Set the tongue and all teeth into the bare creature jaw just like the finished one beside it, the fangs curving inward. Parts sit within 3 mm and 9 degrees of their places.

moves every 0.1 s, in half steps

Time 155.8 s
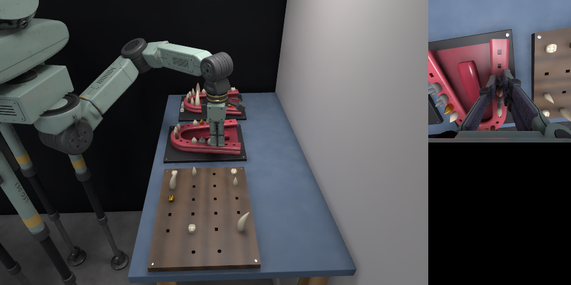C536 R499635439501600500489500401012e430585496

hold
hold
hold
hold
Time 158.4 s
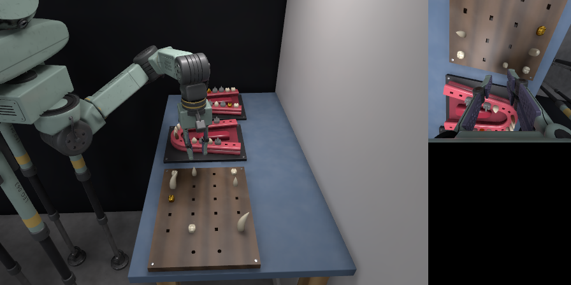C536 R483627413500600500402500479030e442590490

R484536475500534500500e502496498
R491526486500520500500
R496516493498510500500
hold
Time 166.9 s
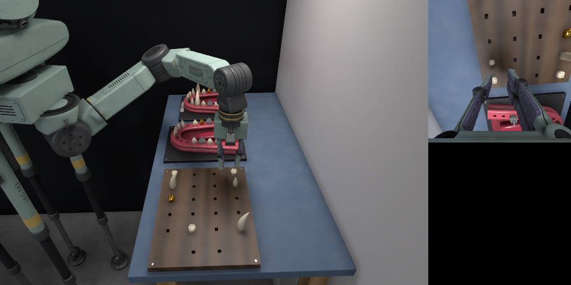C536 R508630403499600501400499504030e454584473

R525520464500484498500
R513510483
hold
R500500502
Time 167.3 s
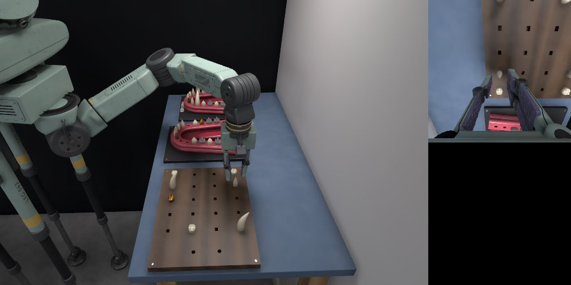C536 R511632398500600501400500496030e457585468

hold
hold
R500520502
R500536502
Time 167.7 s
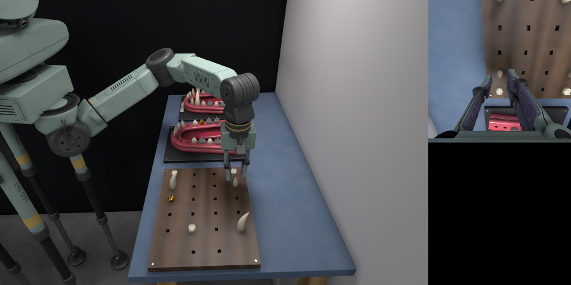C536 R511633398500600500400500497030e457585469

R500544500
R500536500
R500526500
R500516500500500500470
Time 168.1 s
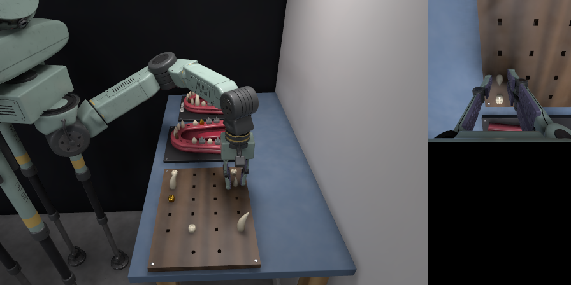C536 R511641398500600500400500497030e458589470

hold
hold
hold
hold
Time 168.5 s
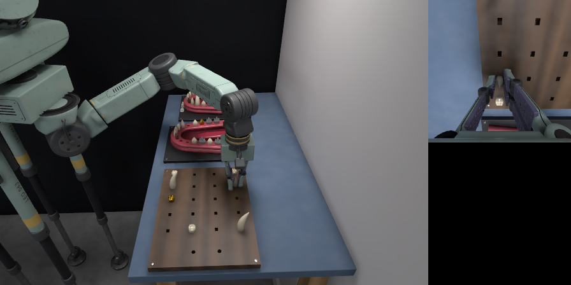C536 R511642398500600500400500497013e458589470

hold
hold
hold
R500498500
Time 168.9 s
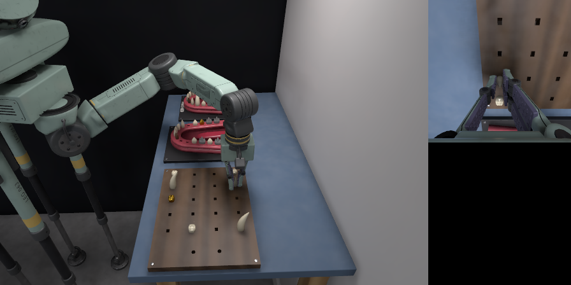C536 R511642398500600500400500497012e458589470

R500488500
R500474500
R500456500
R498442502500498500500
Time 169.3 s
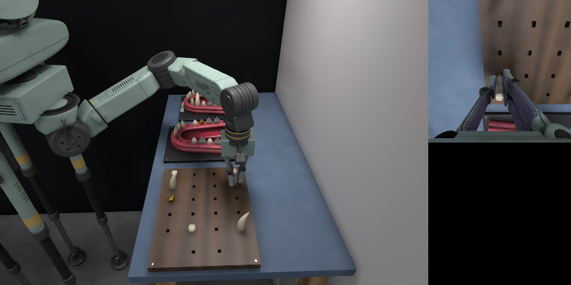C536 R511637398500600500400500497012e457587469

R486434513500492500500
R473436528500482500500
R453450549500470500500
R436462566500460500500e442486565
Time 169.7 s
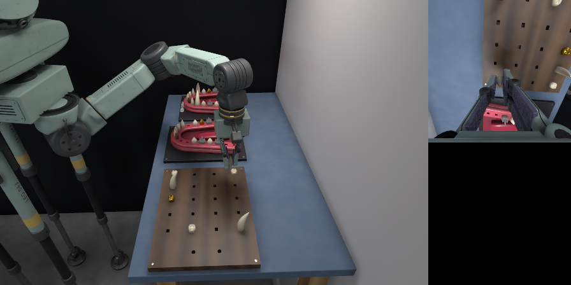C536 R506625403500600500401500485012e451580473

R427480579500454502500e437508579
R423494581498450502500e428508578
R419502584500448502500
R418502585500448502500
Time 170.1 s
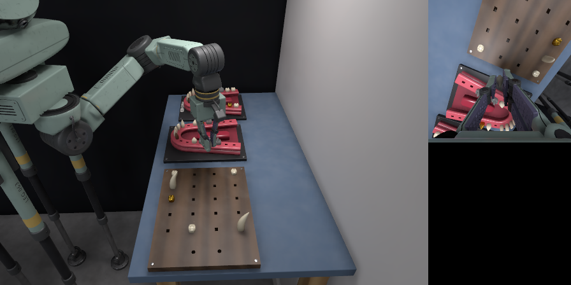C536 R490622420501600500412501452012e435580490

R419500582500450502500
R421502584500448502500
R430508574500454502500e406512548
R441514561498462502500e427526540
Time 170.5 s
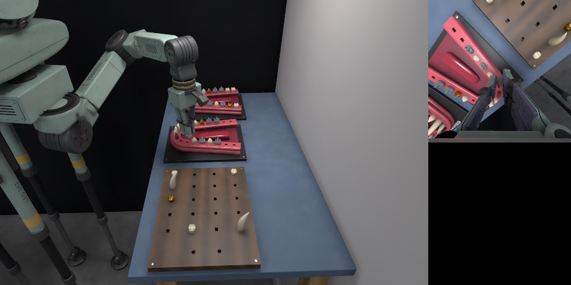C536 R474622436501600500434501425012e414580502

R458516543500474502500
R474512530500482502500
R488506513
hold
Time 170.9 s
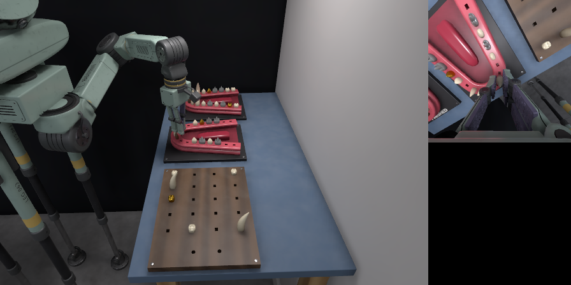C536 R468625443500600500445500416012e406583506

R500500500
hold
hold
R500500500
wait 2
R498514500
R498526502502502502500
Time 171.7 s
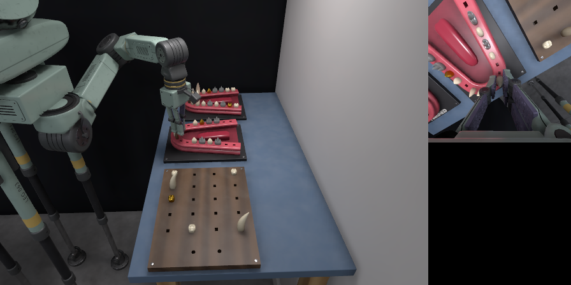C536 R468627443500600500445500416012e406583506

R498532502
R500528500500502500500
R500524500
R500518500
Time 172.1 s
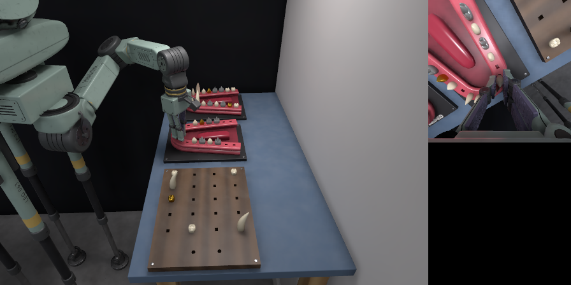C536 R468632444500600500444500417012e406586507

R500510500
hold
hold
R500506500
R500512500
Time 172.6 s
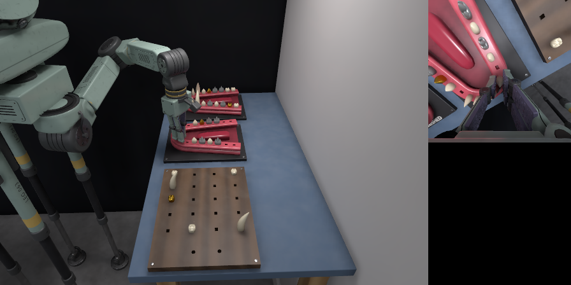C536 R468633444500600500444500417012e406587508

R500512500
R500508500500500500518
hold
hold
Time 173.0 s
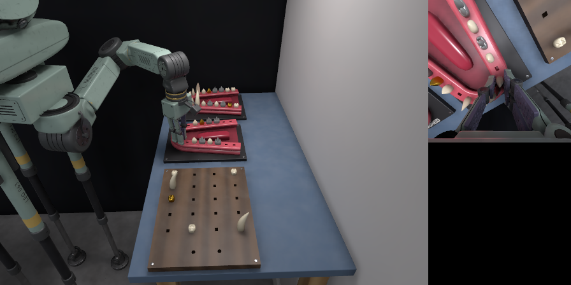C536 R468635444500600500444500417020e406587508

hold
hold
hold
hold
R500490500
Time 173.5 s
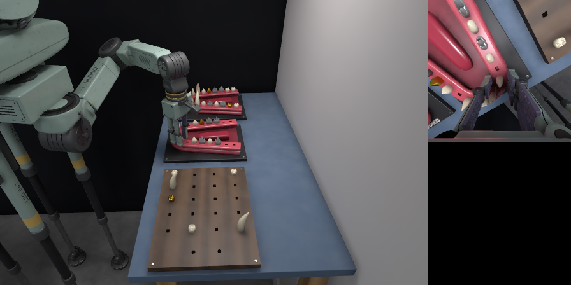C536 R468635444500600500444500417030e406587508

R500478500
R500464500
R500454500
R500458500
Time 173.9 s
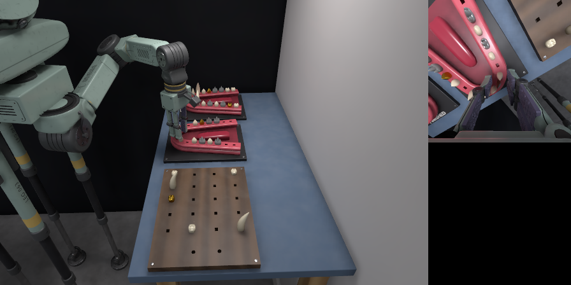C536 R468627444500600500444500417030e406585507

R502470498500502500500
R516486488500510500500
R534494475500520500500
R558500457500536500500
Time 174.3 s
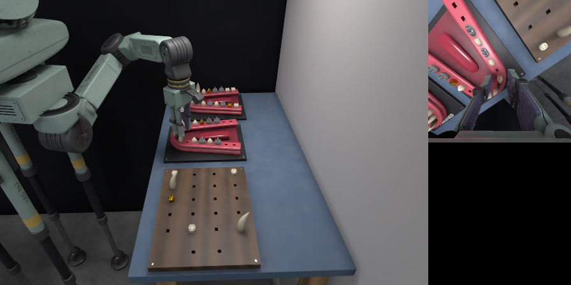C536 R472624440500600500436500423030e410583505

R578502441500548500500
R592502430500558500500
R597502427500560500500
R599512426500562498500
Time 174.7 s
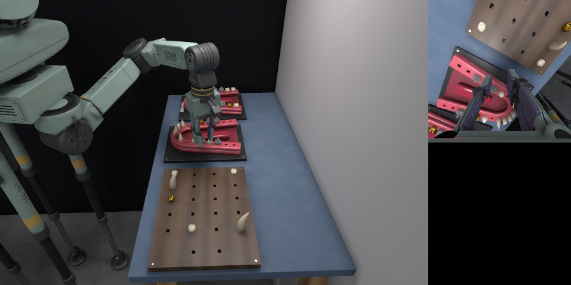C536 R491624426499600500411499454030e432585495

R599524424500562498500
R586536433500556498500
R572538444500546498500
R553532460499534496500
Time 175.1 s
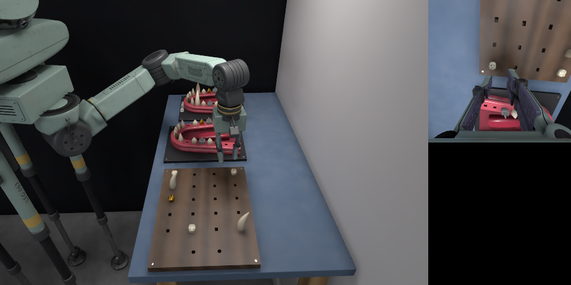C536 R507631413499600500401499490030e450590481

R535522474500522498500
R516510488500510498500
R505504497
hold
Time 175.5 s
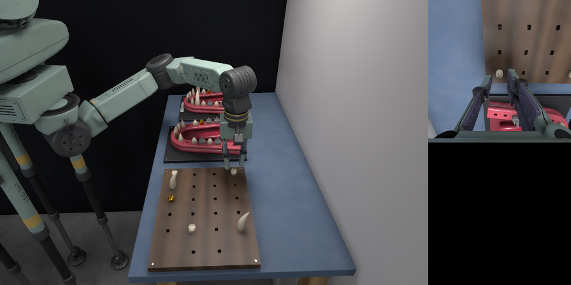C536 R511633411500600501400500496030e454592477

hold
hold
R502516500
R502534500
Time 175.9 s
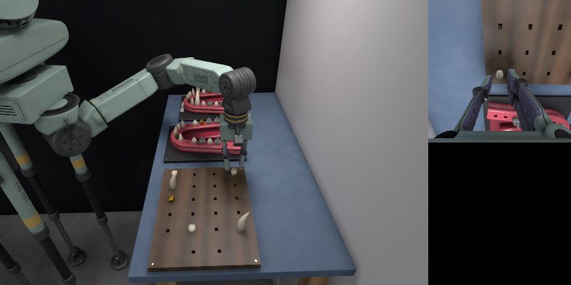C536 R511635410500600500400500496030e454593478

R500540500
R500532500
R500522500
R500514500498500500470
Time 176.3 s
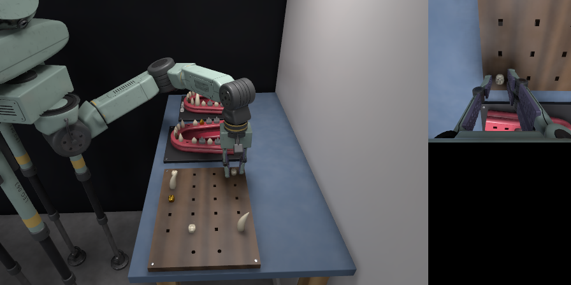C536 R511642410500600500400500496030e454596479

R500506500
R500502500
hold
hold
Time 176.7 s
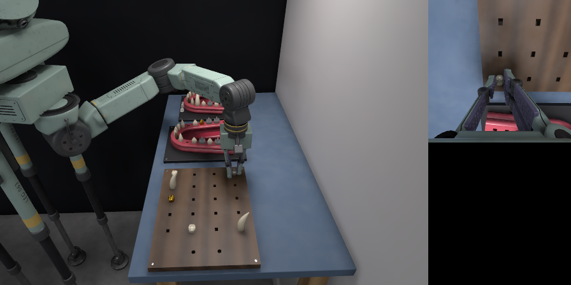C536 R511642410500600500400500496016e454596479

hold
hold
hold
R500498500
R500488500
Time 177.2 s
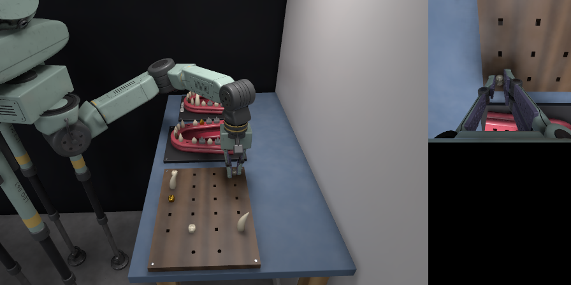C536 R511642411500600500400500496016e454596479

R500474500
R500456500
R498442502500502500500
R499434515502510500500
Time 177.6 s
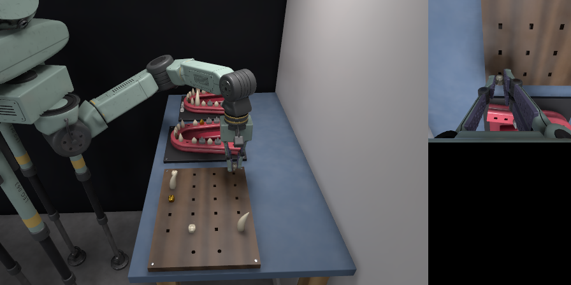C536 R511634411500600500400500497016e454593478

R501434533502522500500
R500448559500538500500
R500464580500550500500
R501482594500558500500e458492543
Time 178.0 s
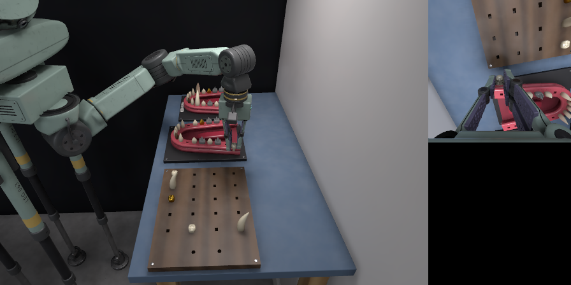C536 R511623421500600500402500521016e449590482

R500494596500562500500e456492542
R500500598500564500500e453492540
R500502598502564500500e455494538
R500500598502564500500e462504534
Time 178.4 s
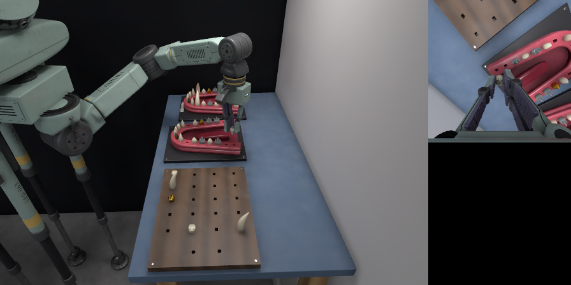C536 R511622441500600499421501561016e440588491

R500500598502566500500e466510532
R500502596500564502500e463500526
R500502596502562500500e466492521
R500506586502556500500
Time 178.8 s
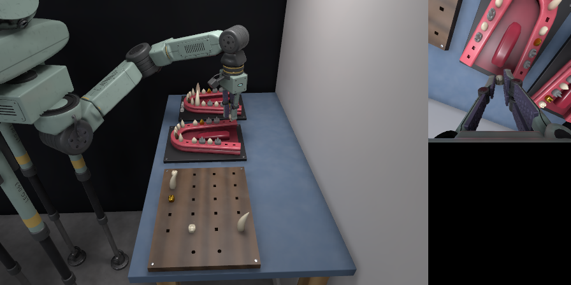C536 R511622462500600500456500590016e432589497

R501512571502548500500
R500514551500534500500
R501510535500522500500
R499506516500512500500
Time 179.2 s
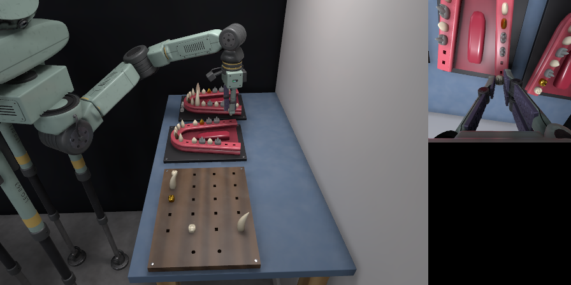C536 R511625473500600499480501598016e429592500

hold
hold
hold
hold
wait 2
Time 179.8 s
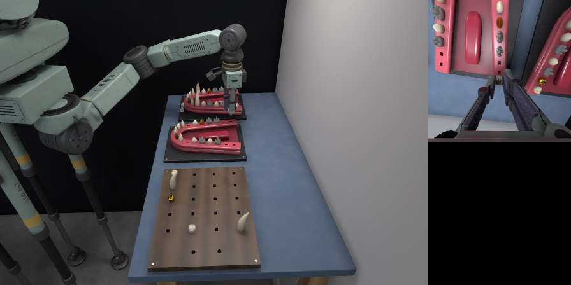C536 R511625474500600500482500598016e429592500

R502512500
R502526500500502500500e495500503
R502532500e491494504
R500528500e492490502
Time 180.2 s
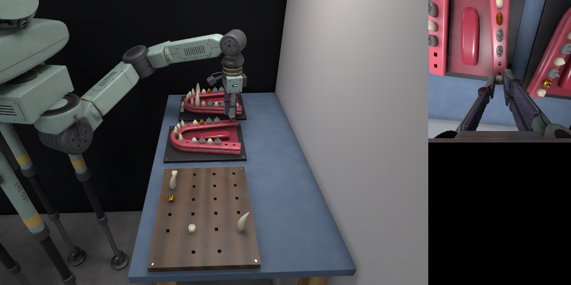C536 R511630474500600500483500599016e428592500

R500524500
R500518500
R500510500
R500504500
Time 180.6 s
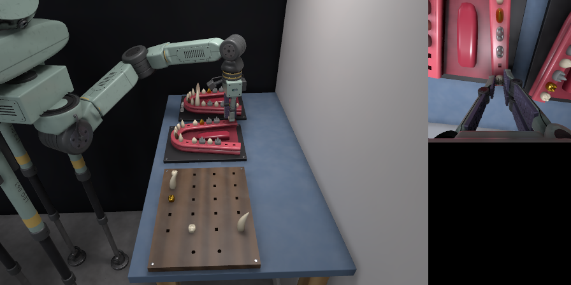C536 R511633474500600500483500599016e428592501

hold
hold
R500506500
R500512500
R500514500
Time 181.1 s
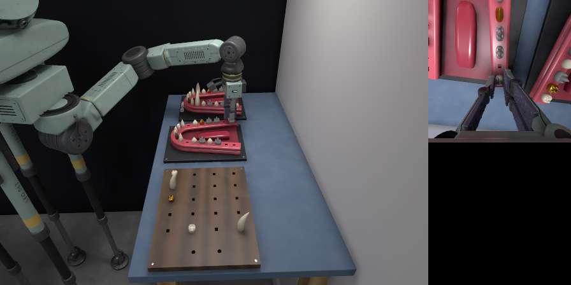C536 R511634474500600500483500599016e427593501

R500508500500500500514
hold
hold
hold
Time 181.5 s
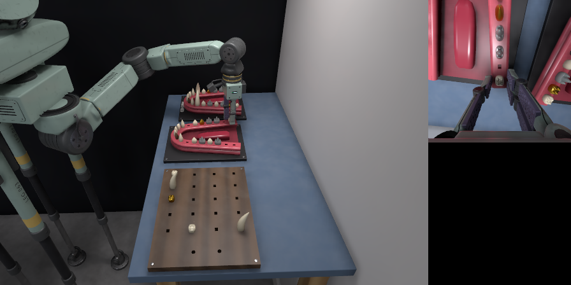C536 R511635474500600500483500599030e427594501

R500498500
R500490500
R500480500
R500464498
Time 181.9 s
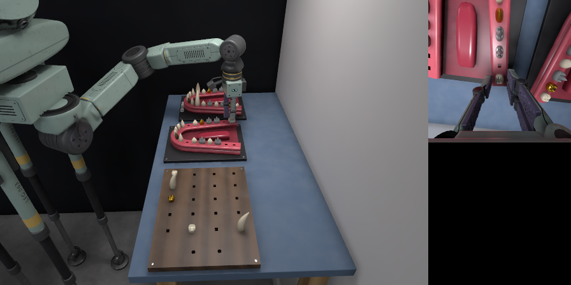C536 R511632474500600500483500599030e427593501

R497456496500498500500
R488458484500490500500
R477470466500478500500
R459486441500464500500
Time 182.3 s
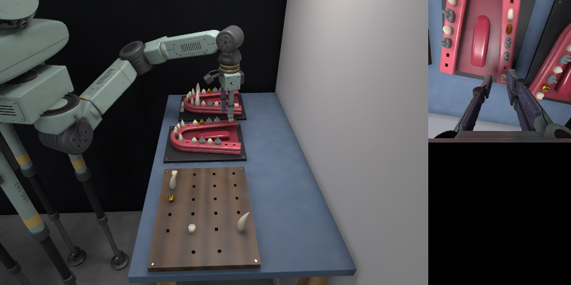C536 R508625469500600500473500596030e427588500

R445494422500450500500
R436498409500442500500
R430500400500436502500
R427502397498434502500e489476494
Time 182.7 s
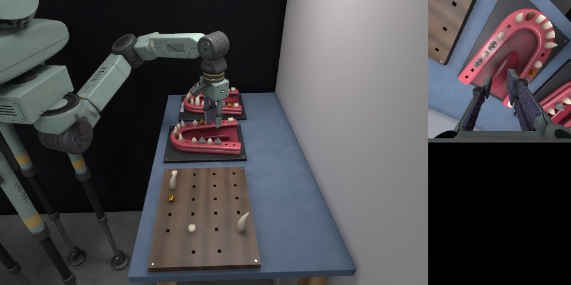C536 R495625450500600501436499577030e422582500

R429500396498434500500e494480493
R429500396498434500500e507494494
R427502397498434500500e516494488
R430512398498436500500e528506488
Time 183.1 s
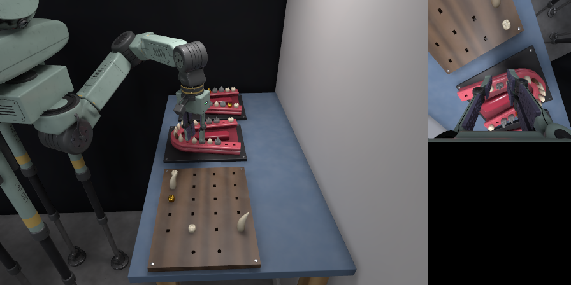C536 R480625429501600501408500540030e422579498

R432522400498436500500e542516485
R438532411498444502500e543514483
R448536425498452502500e543516483
R462530447498466500500e532514487
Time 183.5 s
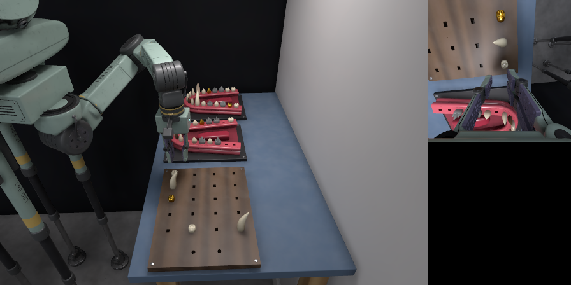C536 R468631412500600501400500504030e430581494

R476522462498478500500
R488510482498490500500
hold
R500500500
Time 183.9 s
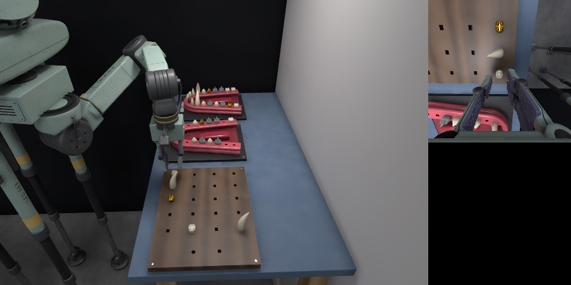C536 R465633409501600500400501497030e433582493

hold
hold
hold
R500516502
R502532502
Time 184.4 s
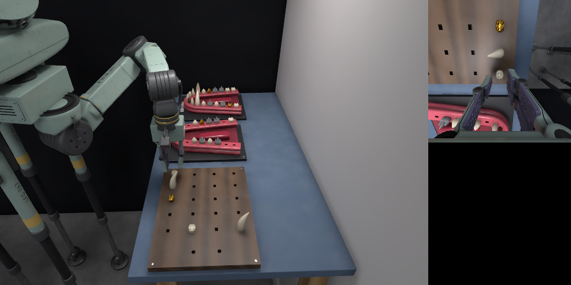C536 R466635409500600500400500497030e433582493

R502540502
R502534500
R500524500
R500514498500500500470
